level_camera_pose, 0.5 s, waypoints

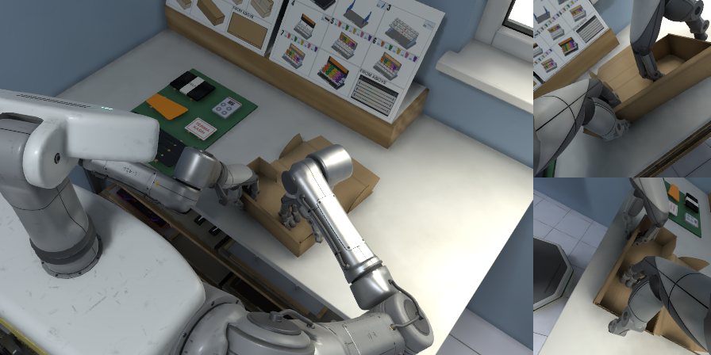R 100 1038 692, 19 92 -35, -62 39 68, 78, tips 11 4 134, 25 98 136, 6 98 135, -11 99 132. L -42 1051 780, 3 100 -4, -72 -1 -69, 4, tips 18 -44 132, 24 -64 134, 6 -65 134, -11 -65 130. Base. Camera 1854, 1 77 64, 100 -1 0
R525759423519592465438539568078t500500500i500500500m500500500r500500500 L490763445503600496428499431004t500500500i500500500m500500500r500500500 B500500500

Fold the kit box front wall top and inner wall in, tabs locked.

R524756421515594470440533573089m499521500 L490765445503600496428499431000t495484493i499509497m500502500r500504499
